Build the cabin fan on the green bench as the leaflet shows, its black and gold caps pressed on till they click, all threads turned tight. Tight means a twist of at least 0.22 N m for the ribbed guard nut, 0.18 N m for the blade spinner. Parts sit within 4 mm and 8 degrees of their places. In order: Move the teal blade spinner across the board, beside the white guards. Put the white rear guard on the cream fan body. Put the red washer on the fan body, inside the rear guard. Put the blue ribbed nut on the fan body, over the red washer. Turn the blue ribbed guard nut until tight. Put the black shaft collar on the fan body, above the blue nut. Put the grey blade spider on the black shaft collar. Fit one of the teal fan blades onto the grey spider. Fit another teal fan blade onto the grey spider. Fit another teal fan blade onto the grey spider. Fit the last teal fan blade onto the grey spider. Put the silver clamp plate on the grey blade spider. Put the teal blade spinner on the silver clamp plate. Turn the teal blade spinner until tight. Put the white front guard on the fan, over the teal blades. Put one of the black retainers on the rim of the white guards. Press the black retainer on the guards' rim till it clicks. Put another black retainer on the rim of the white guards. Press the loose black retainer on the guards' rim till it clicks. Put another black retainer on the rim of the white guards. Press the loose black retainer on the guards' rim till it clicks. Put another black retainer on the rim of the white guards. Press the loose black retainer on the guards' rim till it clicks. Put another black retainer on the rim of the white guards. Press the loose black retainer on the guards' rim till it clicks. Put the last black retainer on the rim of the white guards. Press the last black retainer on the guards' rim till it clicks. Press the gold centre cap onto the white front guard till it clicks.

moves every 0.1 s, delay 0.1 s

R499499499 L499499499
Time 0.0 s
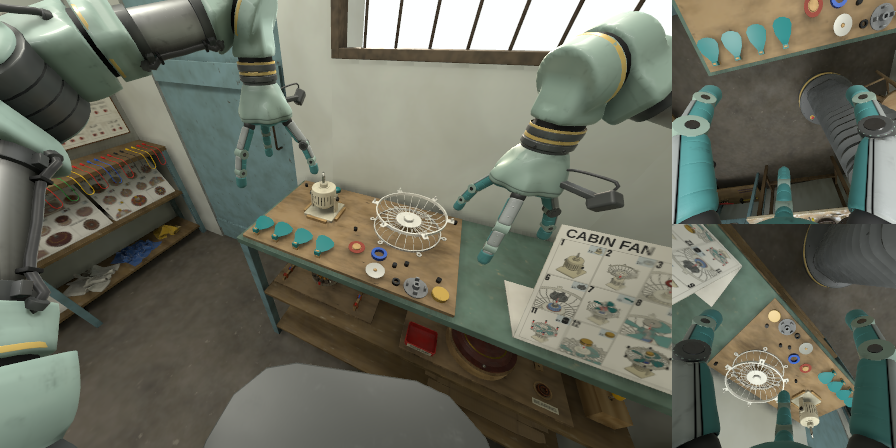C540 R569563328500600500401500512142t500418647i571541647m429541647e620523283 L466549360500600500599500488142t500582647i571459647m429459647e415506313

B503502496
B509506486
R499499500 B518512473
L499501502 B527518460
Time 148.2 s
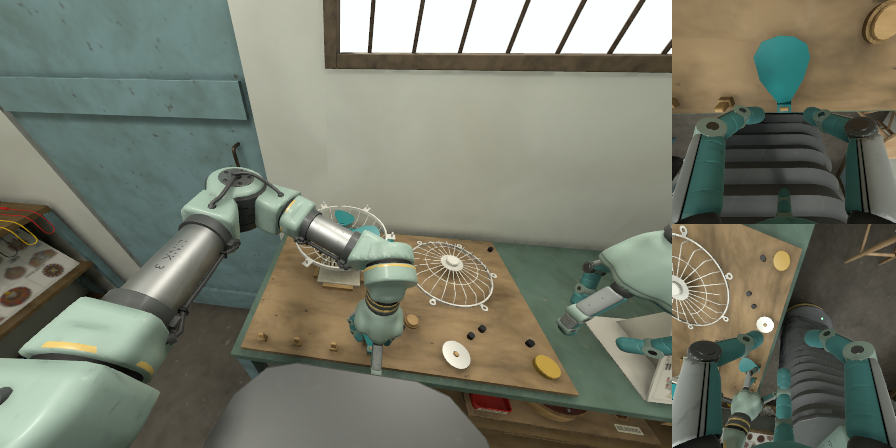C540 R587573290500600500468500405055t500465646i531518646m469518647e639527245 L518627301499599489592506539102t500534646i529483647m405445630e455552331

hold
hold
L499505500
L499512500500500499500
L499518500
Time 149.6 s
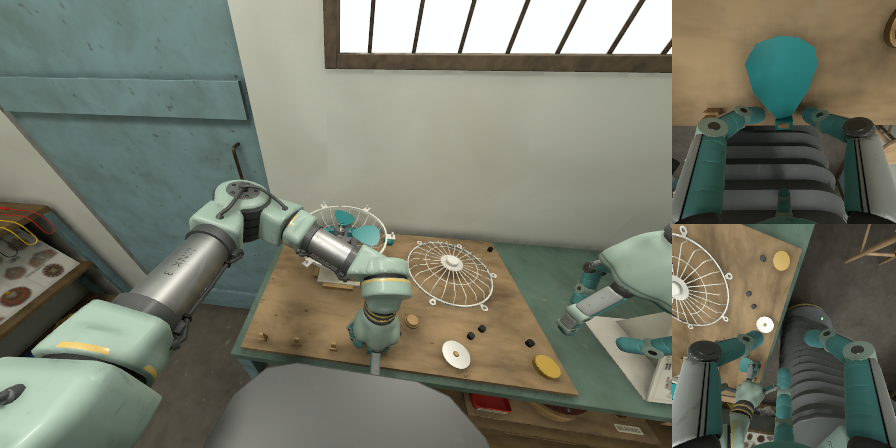C540 R587573290500600500468500405055t500465646i531518646m469518647e639527245 L518634302499599490592505539096t500528648i527485648m405445630e455557331

Lt500489499i492505499
Lt500491498i491505498
Li492505499
Li495503499
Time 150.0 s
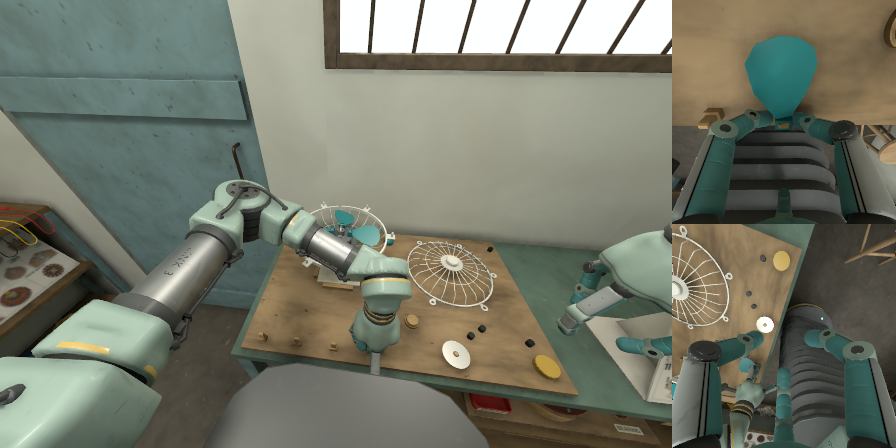C540 R587573290500600500468500405055t500465646i531518646m469518647e639527245 L518634302499599490592505539083t500519647i518490647m405445630e455557331

Lt500497499
Lt500496499i497502499
Lt500495499i495503498
Lt500494498i494504497
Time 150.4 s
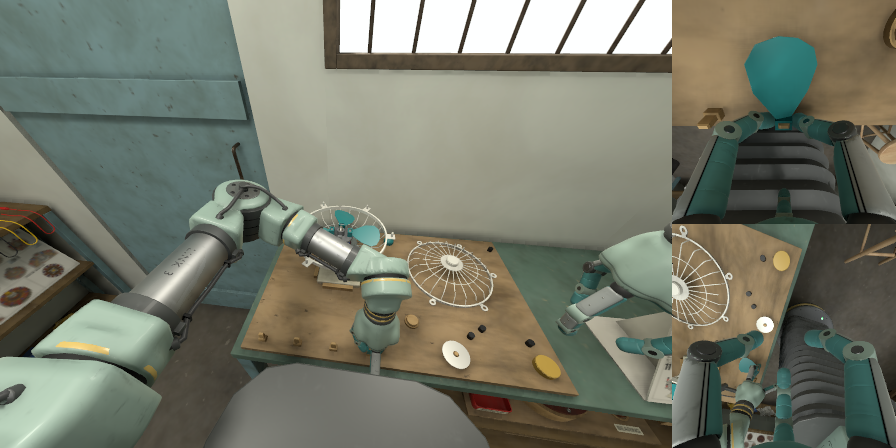C540 R587573290500600500468500405055t500465646i531518646m469518647e639527245 L518634302499599490592505539081t500518647i516490647m405445630e455557331

Li493505497
Lt500494497i493506496
Li492507496
L498489499
L498473499
L499454499
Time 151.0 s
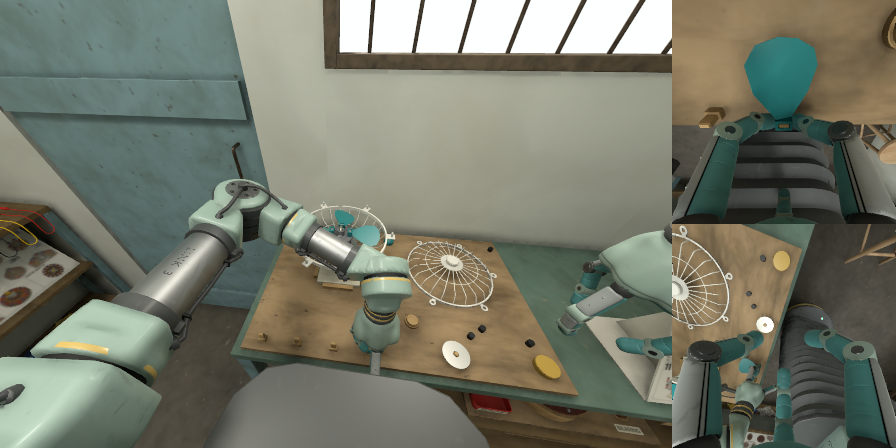C540 R587573290500600500468500405055t500465646i531518646m469518647e639527245 L518631302499599489592505539080t500518647i515491647m405445630e454555331

L499441499
L499433500
L498430501
L498430503500492500500
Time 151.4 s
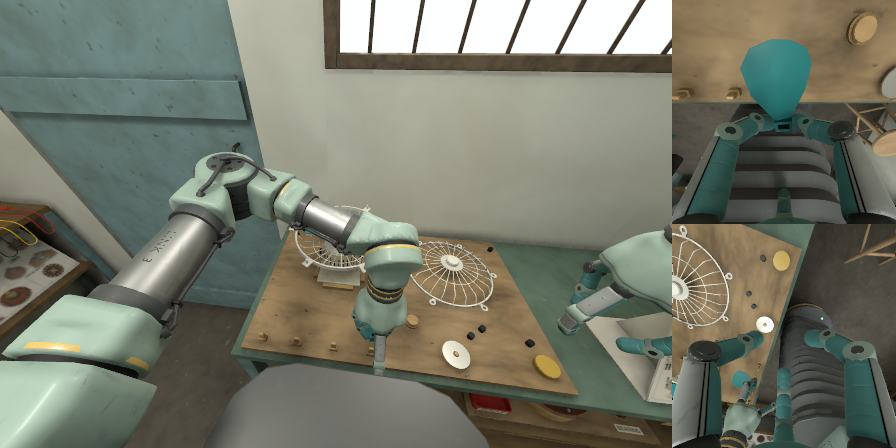C540 R587573290500600500468500405055t500465646i531518646m469518647e639527245 L518610302499599490592505539080t500517646i514490647m405445630e453540330

L497431504500480500500
L496435507501466500500
L495440509501457501500
L494447513502452501500
